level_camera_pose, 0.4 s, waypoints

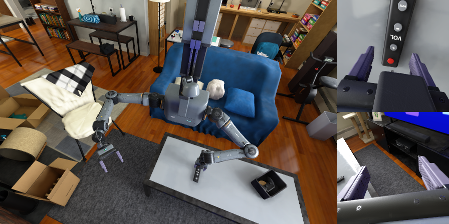R -291 905 362, 59 31 -74, -78 0 -62, 94. L 341 1248 493, 0 100 0, -94 0 35, 70. Base. Camera 1310, 4 74 67, 100 -5 0
R427726340559531426422500438094 L585812373500600500406500535070 B500500500

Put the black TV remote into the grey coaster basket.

L583815370500600500406500534070
